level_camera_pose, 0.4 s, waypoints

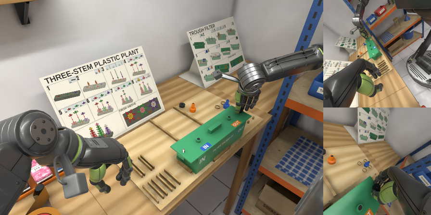R 293 504 672, 0 100 1, 44 -1 90, 18, tips 17 31 124, 22 63 125, 3 65 125, -13 60 122, -27 61 109. L -102 413 284, 1 100 0, -73 0 -68, 20, tips 15 -30 124, 24 -64 126, 6 -65 126, -10 -40 66, -21 -39 60. Base. Camera 614, 0 60 80, 100 0 0
R573626418500600501544499590018t500500500i500500500m500500500r500500500l500500500 L475603321501600500427500432020t500500500i500500500m500500500r500500500l500500500 B500500500

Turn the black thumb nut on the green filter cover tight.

R574625418501600500544499590032t499491500i499508500m500507500r500509500l500510500 Li500501500
